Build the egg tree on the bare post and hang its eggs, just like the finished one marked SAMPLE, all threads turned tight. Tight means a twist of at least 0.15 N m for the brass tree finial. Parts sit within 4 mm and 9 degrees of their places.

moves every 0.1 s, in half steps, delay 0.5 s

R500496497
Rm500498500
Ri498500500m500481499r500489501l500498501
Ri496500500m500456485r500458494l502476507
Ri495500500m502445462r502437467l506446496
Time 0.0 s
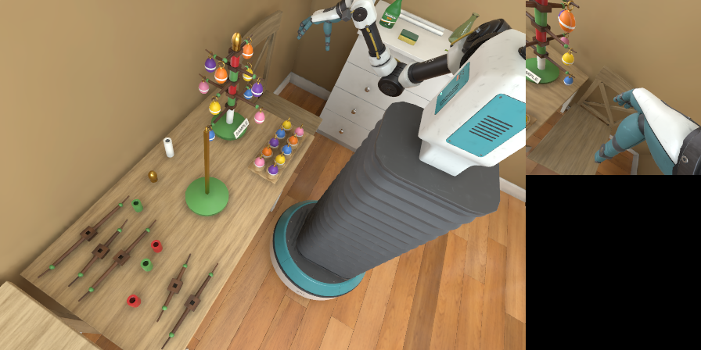C557 R575648493500600500410500543096t515488623i521606624m504606625r487607622l472604602e652651457

Rm502459456r503449447l507439468
Ri498500500m502482469r502476456l505461455
Rr501496479l501489465
Rm500499493l500501483
Rt500501500i500499500r500501495
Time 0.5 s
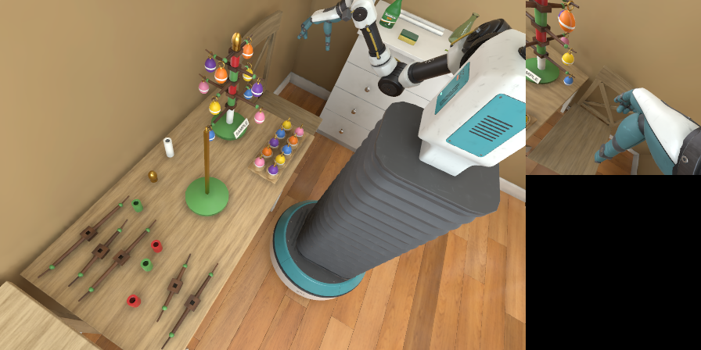C557 R575648493500600500410500543081t515488623i517606624m504562610r488563614l474577609e652651457

R501494501500502500500t500511501i500489501r500501496l501500497
R504490507499506501500t500514501i500488501
R510480520497514503500t500515501i500485501
R515470535493522504500t500513500i500486500
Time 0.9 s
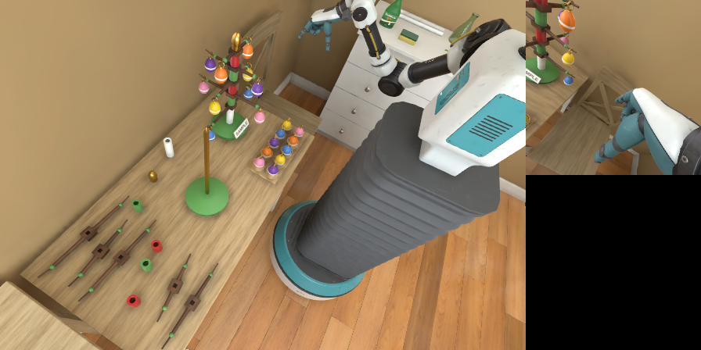C557 R575648493500600500410500543072t515488623i516605624m506544579r490539570l478539564e652651457

R520462547491530505500t500513500i500487500
R522458555490534506500t500508500i500493500
R524454557491536508500t500514499i500488499m500500498r500500498l500500499
R525452558491536508500t500503500i500496500m500500499r500500499
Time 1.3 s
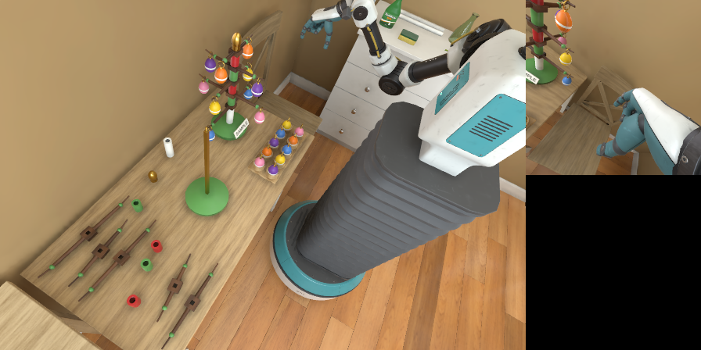C557 R575647494499600499411500546054t515499624i516594625m506544575r490540566l479539560e652650458

R525452558492536509500t500502500
R525452558492536509500t501510499i501489499
R526454557494536511500t499500500i500501500m500500501r500500501l500500501
R526452557494538511500t499498500i499503500
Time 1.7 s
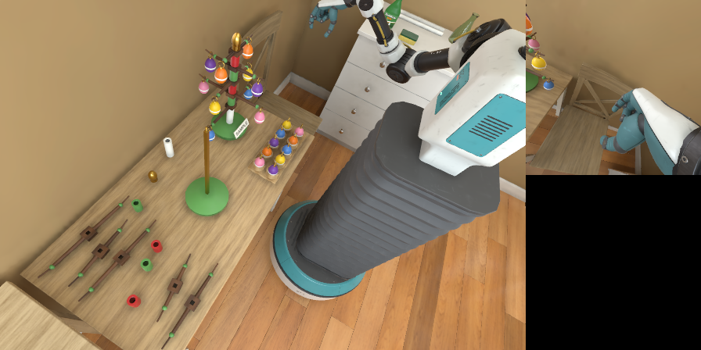C557 R579640504495600493423500563034t515513624i516580625m506543575r490540566l479539560e659643468

R526454557494538511500
R524454557494536511500t500498500
R524454557497536511500
R524454557497536511500
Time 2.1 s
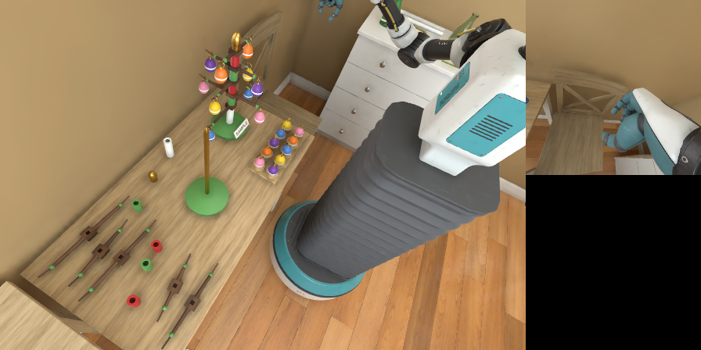C557 R584631516486599490441500581020t516522624i516570625m506543574r490540565l479539559e667632478

R525454555498536513500
R525454555498536513500
R524456554499536511500
R521458548499534511500
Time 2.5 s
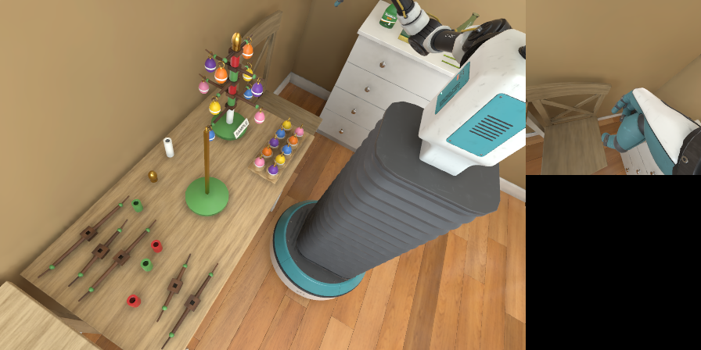C557 R590622528476597490464500593027t515517624i515576625m506543574r490540566l479539560e673622484

R516468536499526508500
R510478523501516504500
R505486512501508501500
hold
